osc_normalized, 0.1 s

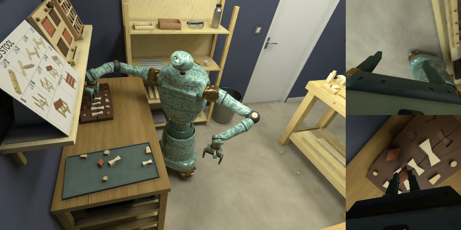R 471 -555 971, 4 -19 -98, -98 -22 0, 24. L 348 383 701, 0 0 -100, 0 -100 0, 110. Base. Camera 1332 429 1869, -71 -28 -64, -42 90 8

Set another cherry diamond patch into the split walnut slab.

[-0.074, -0.135, -0.002, -0.004, 0.003, -0.091, 1.00, 0.000, 0.000, 0.000, 0.000, 0.000, 0.000, -1.00, 0.000, 0.000, 0.000]
